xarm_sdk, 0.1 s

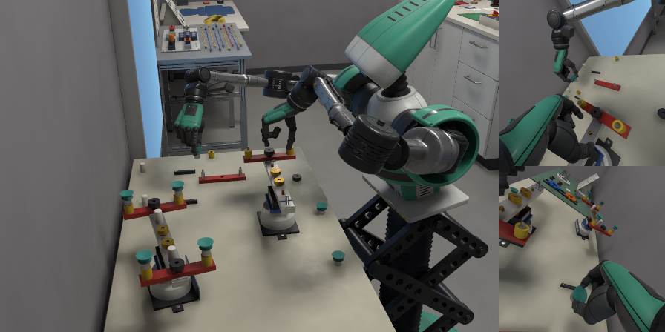R 578 -221 146, 1 0 -100, 45 89 1, 9, tips 16 29 124, 16 62 125, 6 44 63, -10 41 57, -22 41 51. L 374 -68 201, 1 0 -100, -80 60 -1, 31, tips 15 -15 125, 15 -78 125, 6 -44 74, -10 -40 66, -21 -39 59. Base. Camera 788 1196 786, -23 -87 -44, -96 27 -3
right.set_servo_cartesian([578.1, -221.0, 146.2, 179.5, 0.6, 153.5])
right.set_gripper_position(76)
right.move_thumb(15.5, 29.5, 123.7)
right.move_index(16.0, 61.9, 124.7)
right.move_middle(6.2, 44.1, 63.0)
right.move_ring(-9.7, 41.3, 56.8)
right.move_little(-21.7, 40.9, 51.3)
left.set_servo_cartesian([374.1, -68.1, 200.9, -179.5, 0.6, -126.6])
left.set_gripper_position(271)
left.move_thumb(15.1, -15.1, 124.8)
left.move_index(15.2, -78.0, 125.4)
left.move_middle(6.5, -43.6, 74.2)
left.move_ring(-9.9, -39.8, 65.8)
left.move_little(-21.5, -39.0, 59.4)
base.move(0.0, 0.0, 0.0)

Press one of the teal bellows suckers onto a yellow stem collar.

right.set_servo_cartesian([539.4, -190.6, 172.8, 179.6, 0.1, 158.5])
right.set_gripper_position(0)
right.move_thumb(19.3, 61.2, 110.3)
right.move_index(22.0, 31.4, 110.0)
right.move_middle(6.2, 45.2, 62.4)
right.move_ring(-9.7, 42.3, 55.9)
right.move_little(-21.3, 41.0, 51.2)
left.set_servo_cartesian([349.6, -51.1, 192.6, -180.0, 0.3, -145.6])
left.set_gripper_position(273)
left.move_thumb(15.3, -14.8, 124.8)
left.move_middle(6.5, -43.6, 74.3)
left.move_ring(-10.0, -39.9, 66.0)
left.move_little(-20.7, -38.8, 59.5)
base.move(0.1, -0.1, 0.0)
